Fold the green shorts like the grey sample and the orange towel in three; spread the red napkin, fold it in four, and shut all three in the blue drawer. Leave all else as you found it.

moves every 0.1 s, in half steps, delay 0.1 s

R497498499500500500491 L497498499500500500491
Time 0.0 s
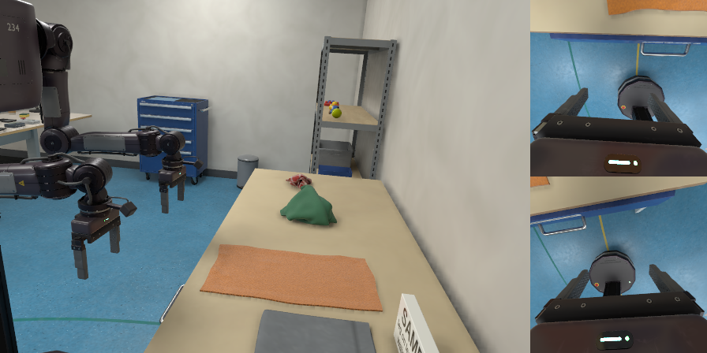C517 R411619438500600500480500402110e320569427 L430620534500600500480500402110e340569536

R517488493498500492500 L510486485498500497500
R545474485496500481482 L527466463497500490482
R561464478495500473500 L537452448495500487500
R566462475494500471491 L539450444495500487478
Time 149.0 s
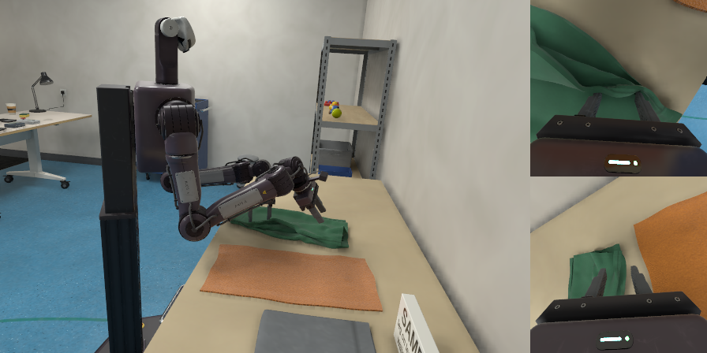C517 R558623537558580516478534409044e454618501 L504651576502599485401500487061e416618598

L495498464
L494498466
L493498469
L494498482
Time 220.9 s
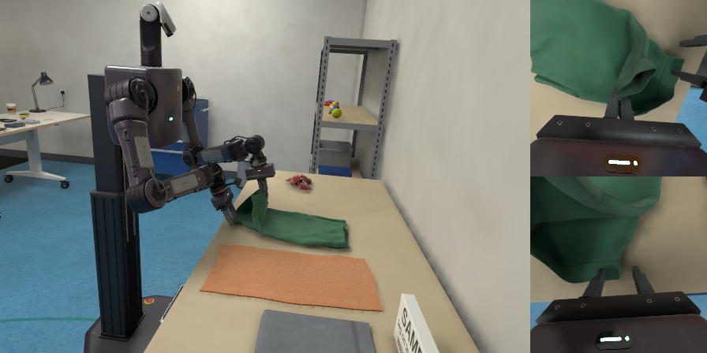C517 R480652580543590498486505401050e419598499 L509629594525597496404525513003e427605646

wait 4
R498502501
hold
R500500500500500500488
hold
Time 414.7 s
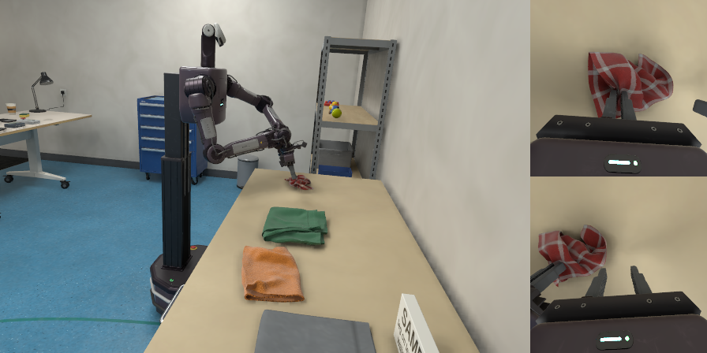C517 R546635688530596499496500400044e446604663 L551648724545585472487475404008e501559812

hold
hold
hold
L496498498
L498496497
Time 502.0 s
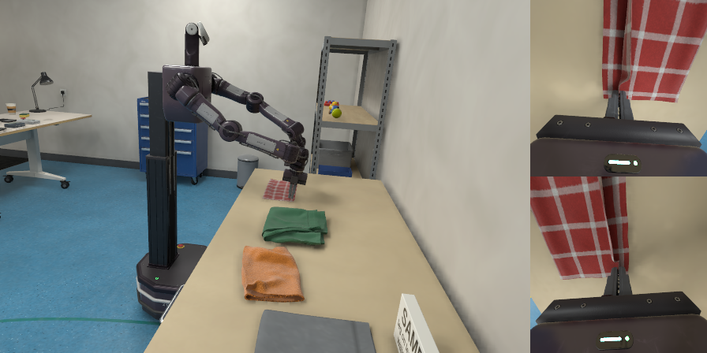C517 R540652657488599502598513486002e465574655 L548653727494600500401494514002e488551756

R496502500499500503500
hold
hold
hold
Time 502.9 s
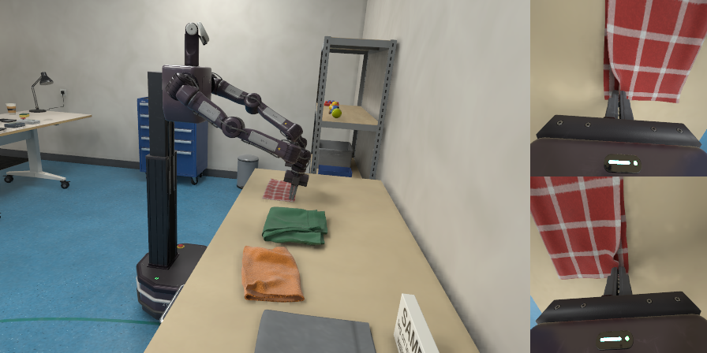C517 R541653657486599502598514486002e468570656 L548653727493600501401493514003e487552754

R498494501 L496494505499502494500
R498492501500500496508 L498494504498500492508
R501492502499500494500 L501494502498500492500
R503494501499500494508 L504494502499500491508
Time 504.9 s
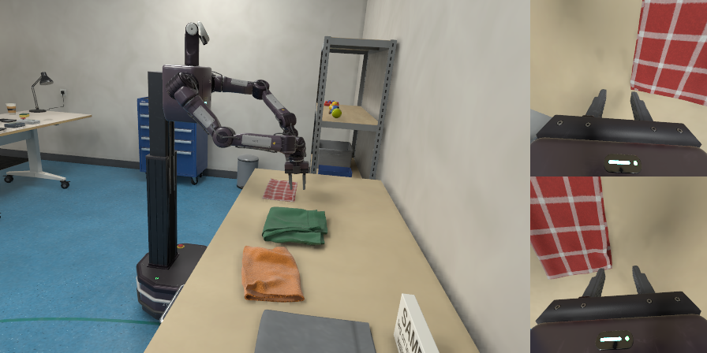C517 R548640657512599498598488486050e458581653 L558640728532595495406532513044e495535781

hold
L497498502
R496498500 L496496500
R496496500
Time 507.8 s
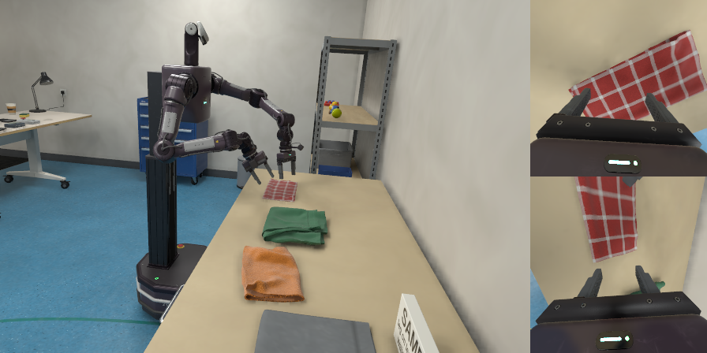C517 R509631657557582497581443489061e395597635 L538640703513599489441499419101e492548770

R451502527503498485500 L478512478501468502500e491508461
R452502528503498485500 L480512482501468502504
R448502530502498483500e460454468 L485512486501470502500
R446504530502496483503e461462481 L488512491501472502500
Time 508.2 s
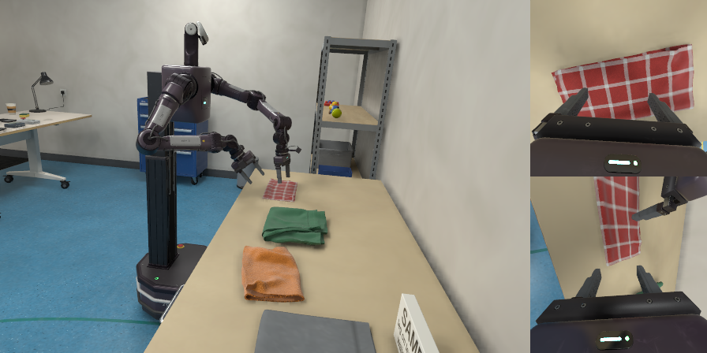C517 R498632663567574500574434490065e382584621 L534643697514599494463500407110e490550763

R444506531502496483500 L492510495501480502500
R443510533502496483500 L494512497501488502500
R441514537502496483500 L494514497500492500500
R438520541502496483500 L495514499500494500500
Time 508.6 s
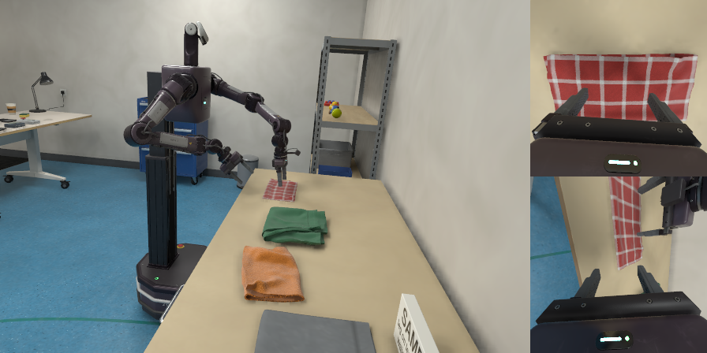C517 R486634670576565504565425491068e373577619 L532646695513599497478500402110e488553758

R436524545502496483500 L497514499500494500500
R433528548502496483504 L497514499498494501500
R432532549502496483500 L497516502499494503500
R435530547500496484500 L497514502501494502500
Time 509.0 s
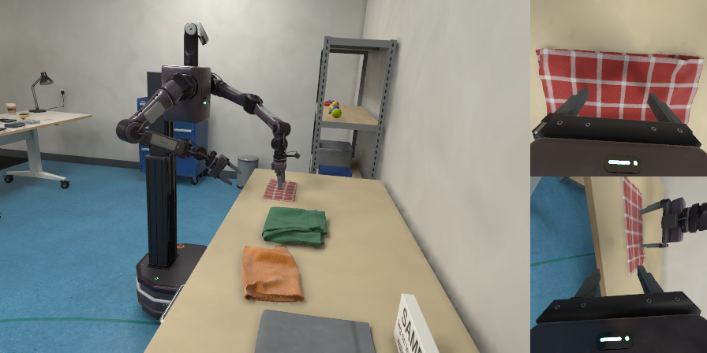C517 R472639680583555507555417492068e364576624 L531650694513599498483500401110e486555755

R458518532501498490500 L497508502
hold
R499500503
hold
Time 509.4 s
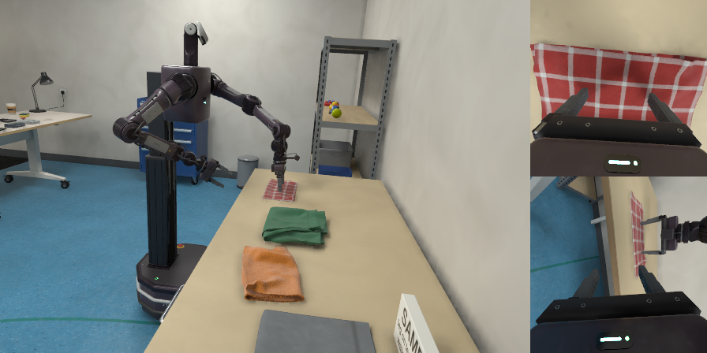C517 R463644686587548509549413492072e360576629 L531652695512599499486500401110e485556753

hold
hold
hold
hold
R501500502 L499498503
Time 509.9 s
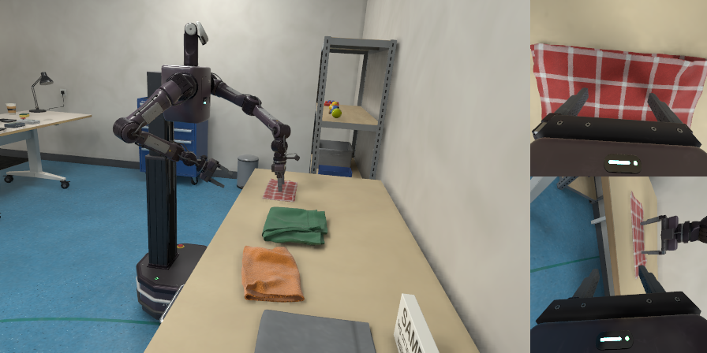C517 R463644686587548509549413492072e360576629 L531652694512599499486500401110e485556753

L501498502
R501500502
hold
hold
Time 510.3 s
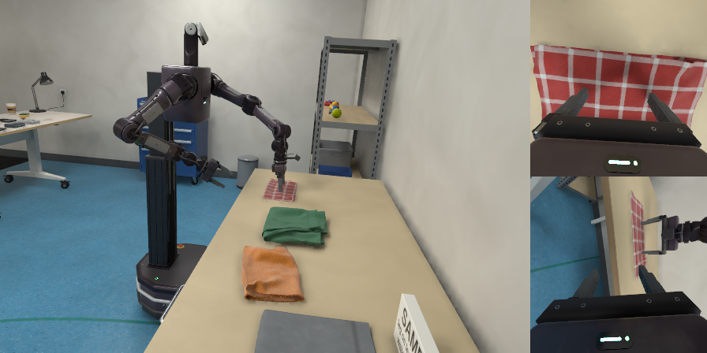C517 R463644686587549509549413492072e360576629 L532652694512599499486500401110e485556753

hold
L498500504
hold
L497502502
hold
L498500501
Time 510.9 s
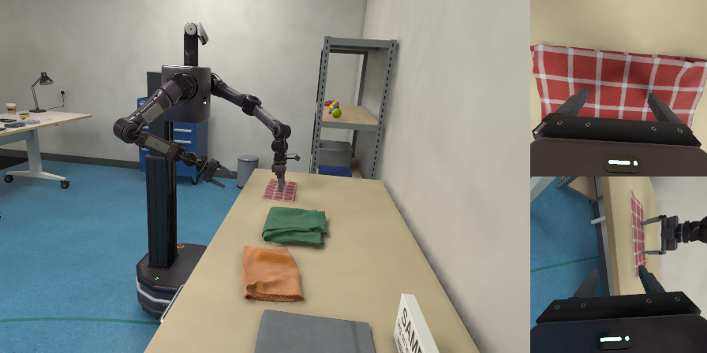C517 R463644686587549509549413492072e360576629 L532653695512599499486500401110e485556752

L499500503
hold
hold
hold
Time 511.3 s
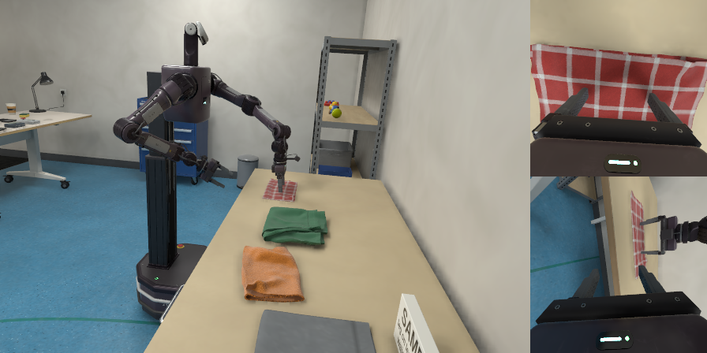C517 R463644686587549509549413492072e360576629 L532653694512599499486500401110e485556752

L499498503500502500500
L495500503500508500500
L492502502499514498500
L491500505499516498500
L491500505498518501500
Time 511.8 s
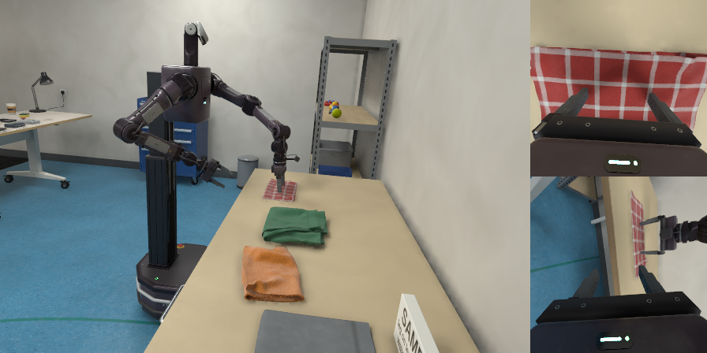C517 R463644686587549509549413492072e360576629 L531654694512599498480500402110e485557754

L491500505500518500500
L490502503500516500500
L492502502500516500500
L493502504500518500500
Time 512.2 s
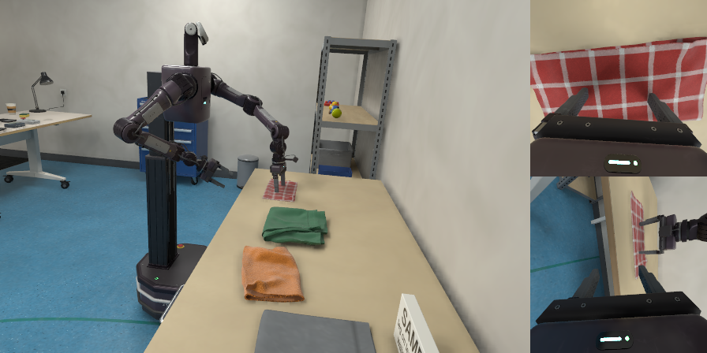C517 R463644686587549509549413492072e360576629 L530654695512599496467500406110e486556756

L491502505500518500500
L490502506500516500500
L491502505500516500500
L490504503500516500500
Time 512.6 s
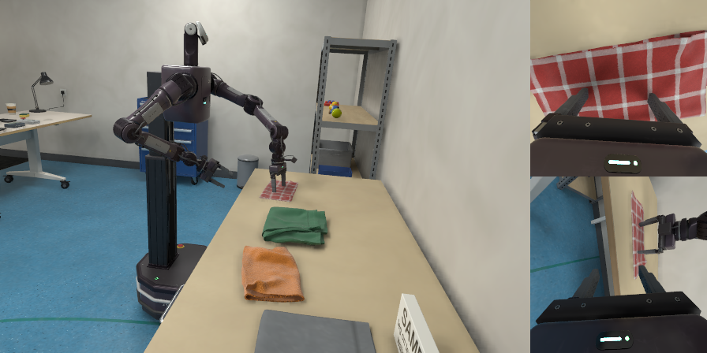C517 R463644686587549509549413492072e360576629 L528654695511599494455500411110e487556759

L493504504500510500500
hold
hold
L497504502500502500500
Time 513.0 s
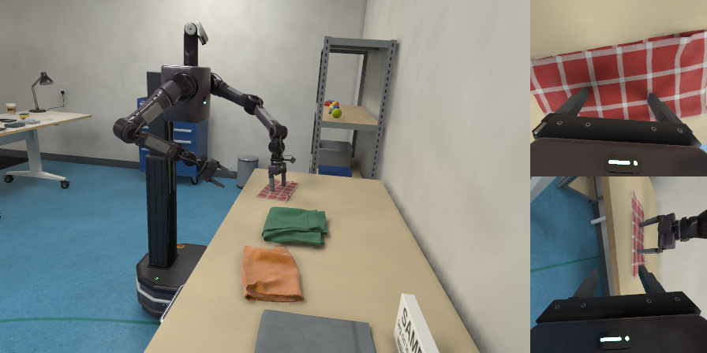C517 R463644686587549509549413492072e360576629 L527654696511599494448500414110e488556760

L493504504500510500500
L490504506500518500500
L490504506501522502500
L490504506501522502500
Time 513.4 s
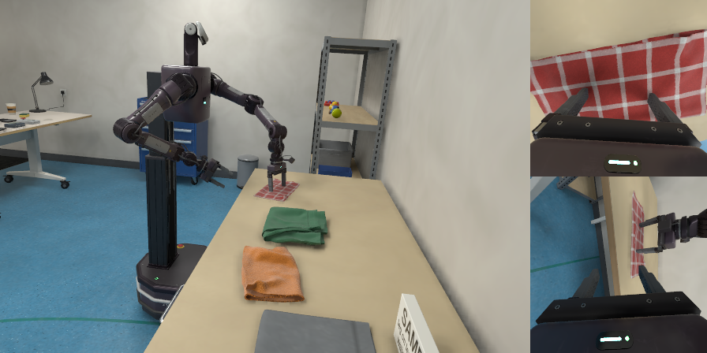C517 R463644686587549509549413492072e360576629 L526654696510599493441500419110e488556761

L490504506500522500500
L490504506500522500500
L488504507500522500500
L488504507500522500500
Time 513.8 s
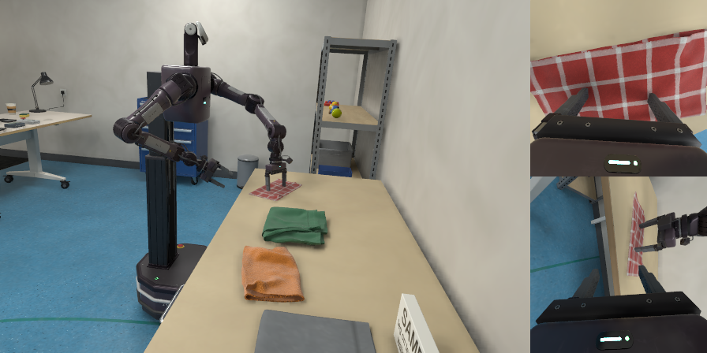C517 R463644686587549509549413492072e360576629 L525654697508599491428500430110e489555763

L488504507500522500500
L487504505500522500500
L489504504501522502500
L490504506501522502500
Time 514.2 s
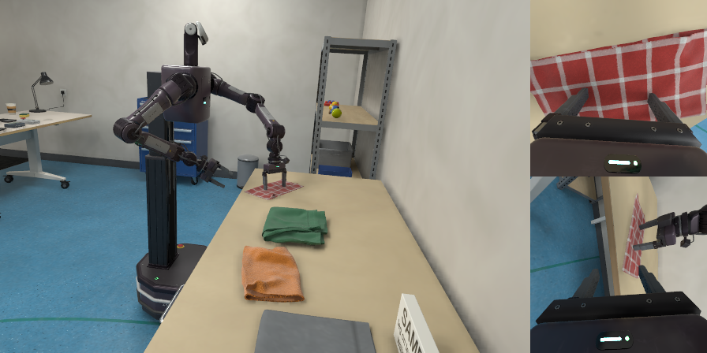C517 R463644686587548509549413492072e360576629 L522654697507599490418500443110e490554765

L489504504500524500500
L487504505498522501500
L488504507498522501500
L488504507500522500500
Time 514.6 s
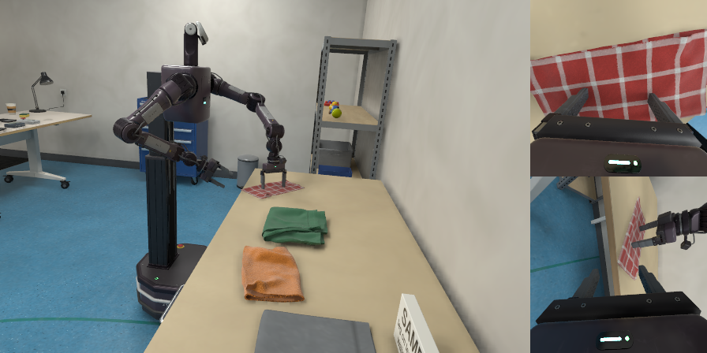C517 R463644686587549509549413492072e360576629 L521654698505599489409500457110e490553766

L487506505500522500500
L489506504500522500500
L488506507500522500500
L488504507500522500500
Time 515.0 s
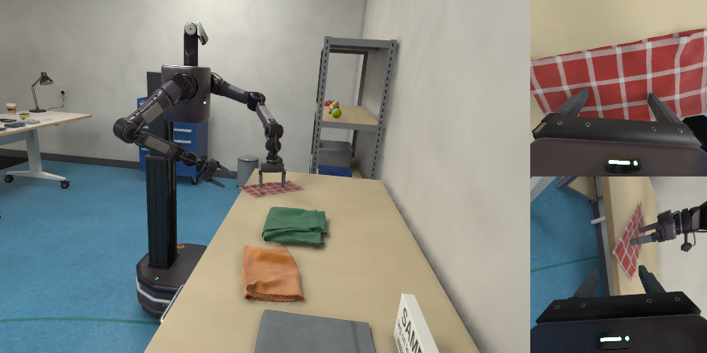C517 R463644686587548509549413492072e360576629 L519654699503599489404500473110e491552767

L488504507501522502500
L488506507501522502500
L487506505498522501500
L487504505498522501500
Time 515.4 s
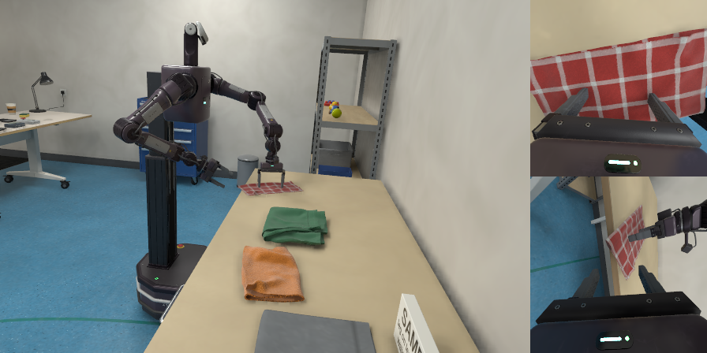C517 R463644686587549509549413492072e360576629 L517654700501599488401500490110e491551768

hold
hold
hold
hold
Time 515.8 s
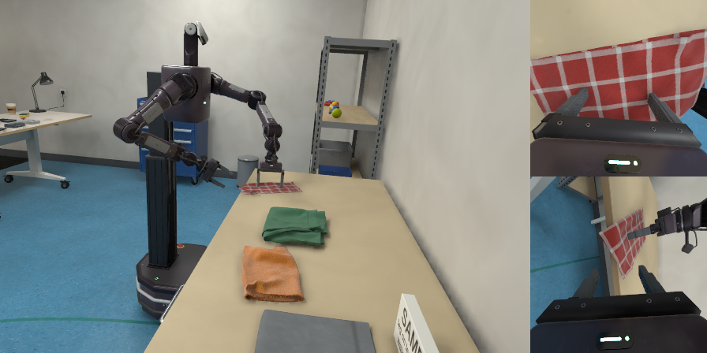C517 R463644686587549509549413492072e360576629 L516654700500599488400500497110e492550769

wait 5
L494506501500506500500
L490506503500512500500
L487506505501516502500
L487504505501518502500
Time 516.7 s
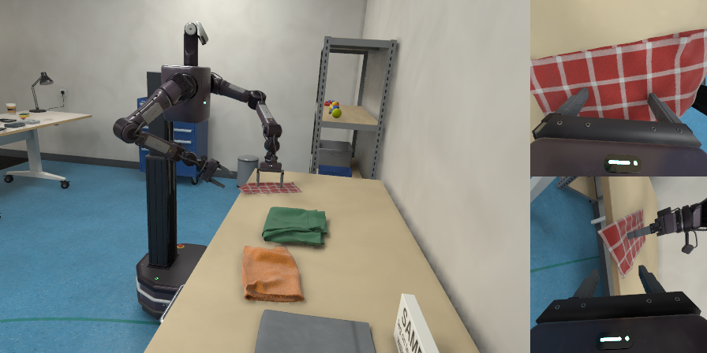C517 R463644686587549509549413492072e360576629 L515654700500599488400500501110e492550769

L486504504500520500500
L486504504498520501500
L487506505498518501500
L487504505500518500500
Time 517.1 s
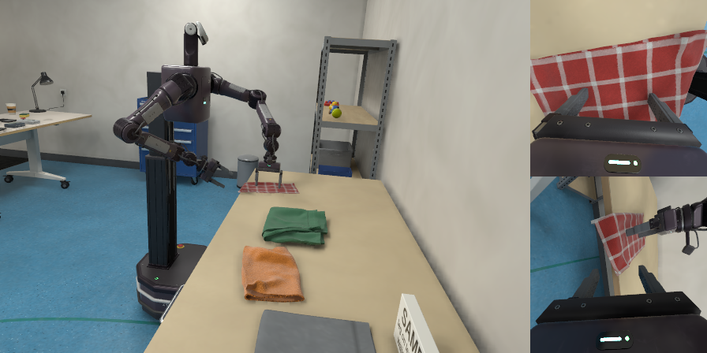C517 R463644686587549509549413492072e360576629 L513654700498599488401500515110e492549769

L485504506501520502500
L487504505501520502500
L487504505500518500500
L485504506500518500500
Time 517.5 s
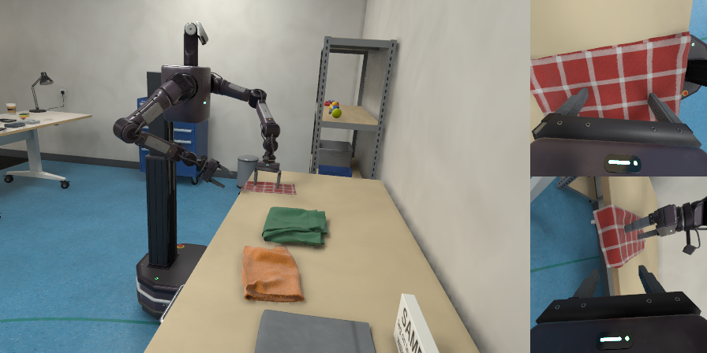C517 R463644686587549509549413492072e360576629 L511654701496599489404500529110e492547769

L490504506501514502500
L493504504500508500500
hold
hold
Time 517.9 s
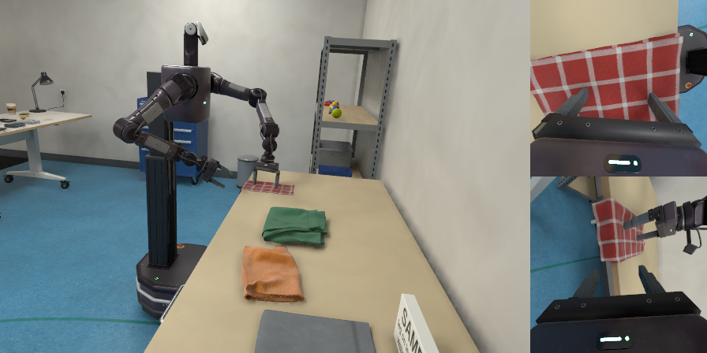C517 R463644686587549509549413492072e360576629 L510654702496599489408500539110e492547770

hold
hold
hold
L497506502
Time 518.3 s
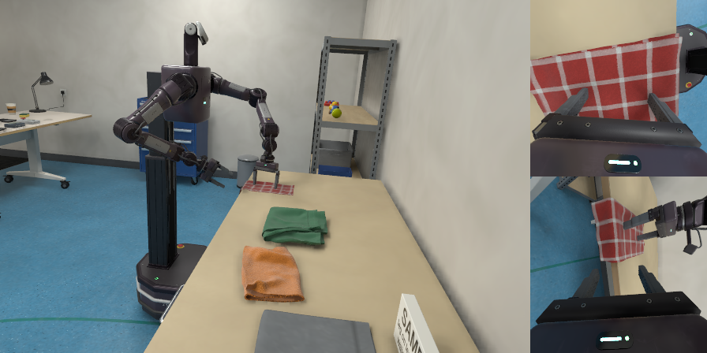C517 R463644686587549509549413492072e360576629 L510654702495599489408500539110e492547769

hold
hold
L498480504498496501500
L499456505498494501497
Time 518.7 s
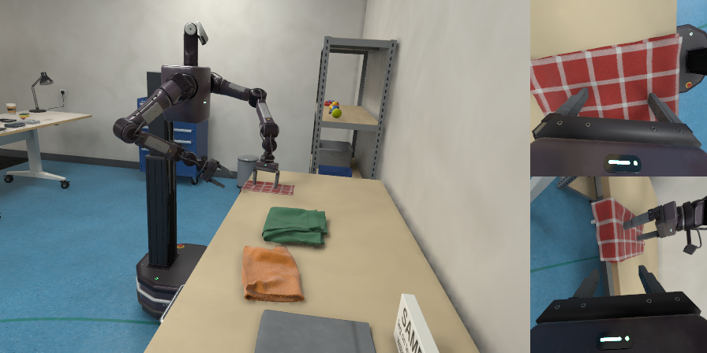C517 R463644686587549509549413492072e360576629 L510654702495599489408500539110e492547769

R499498503499498498500 L500448507497490490500
R498500504500498496500 L494452513492486479500
R497502502500498496500 L489456520492486475500
R499502503500498496503 L483460526490486476500e502476550
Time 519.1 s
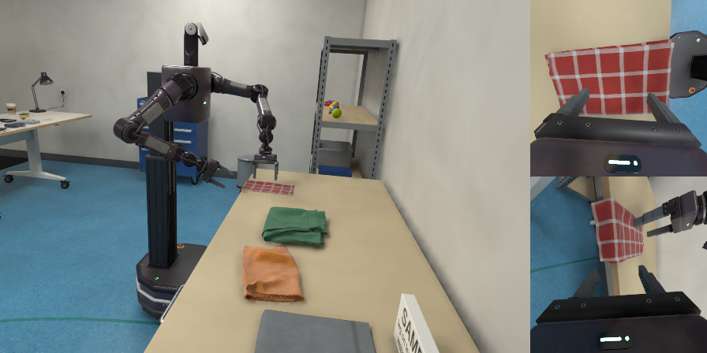C517 R463644686588547510548412493072e360576629 L509643704506599485405511530107e494542778

R501502502500498496500 L478464529490486476500
R501502502500498496500 L473470532493486476500
R501504502500498496500 L470478532493486476500
R501506502500500496505 L469486530490488476495
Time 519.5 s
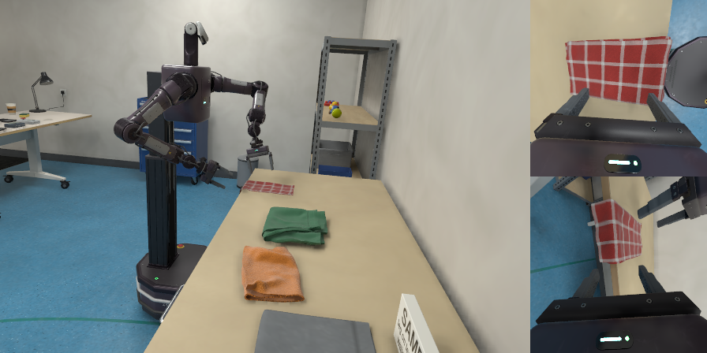C517 R464645686589544511545411494075e361576629 L504636710527594481407530519107e494537789

R501504502 L463494528491494473500
R501506502499500498500 L457498530492500470492
R501508502 L450502529491502468500e498512508
R499508503 L443506529491504468500e501512497
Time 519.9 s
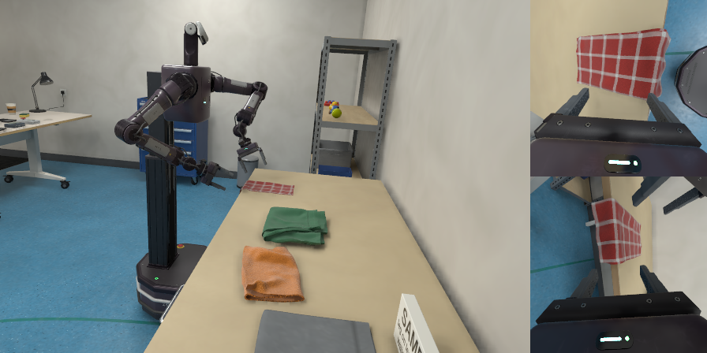C517 R464647686590542511543410494077e361577630 L496635717547585476415551512100e493539795

R499508503 L439508527491504468500e503508473
R502508503500500500503 L441510526491504468495e507496438
R504510502 L449512523492502470500e510502406
R504514502500500500506 L457516518492502470500e498526394
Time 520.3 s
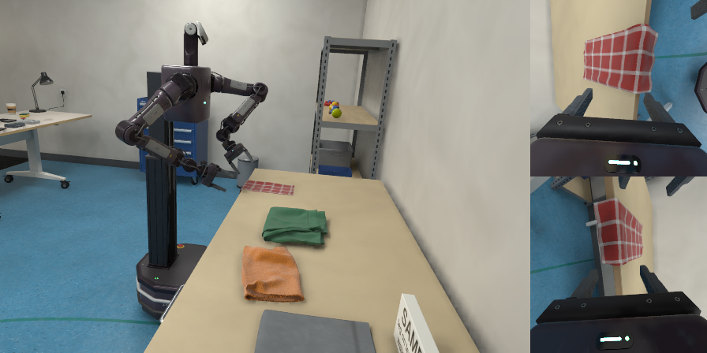C517 R465649687590542511543410494077e361579631 L483637723565569469430570510094e494540788

R504518502 L465528507493502469500e484566417
R506520503500500500506 L469542502495500473496e471602454
R512522505 L475552501496500474500e458614476
R515524505500500500503 L482558497497500476500e451608480
